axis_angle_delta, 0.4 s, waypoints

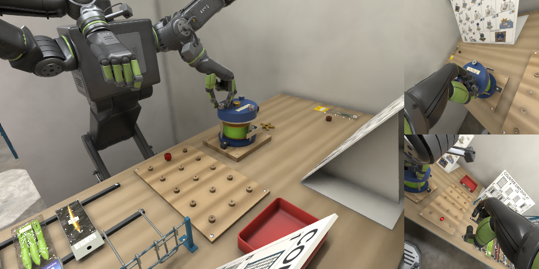R 385 -122 233, 0 0 -100, 100 8 0, 13, tips 18 27 106, 18 67 108, 6 43 74, -10 40 66, -22 39 60. L 465 111 148, 1 0 -100, -56 -83 -1, 12, tips 15 -33 125, 24 -60 126, 6 -60 125, -10 -41 66, -21 -39 60. Base. Camera 920 -343 408, -67 55 -49, 66 75 -7

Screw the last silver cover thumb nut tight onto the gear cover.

right position: 0.0 0.0 0.0; rotation: -0.99 0.09 -0.08 0.1; gripper: 1.4; thumb: 0.0 -0.1 0.0; index: 0.0 0.1 0.0; middle: 0.0 0.0 0.0; ring: 0.0 0.0 0.0; little: 0.0 0.0 -0.1
left position: 0.0 0.1 0.0; rotation: 0.01 0.00 -1.00 35.0; gripper: 0.0; thumb: 0.1 -1.1 -0.4; index: -0.1 0.6 -0.3; middle: 0.0 0.3 -0.2; ring: 0.0 0.0 -0.3; little: 0.0 0.0 -0.3
base: 0.0 0.0 0.0
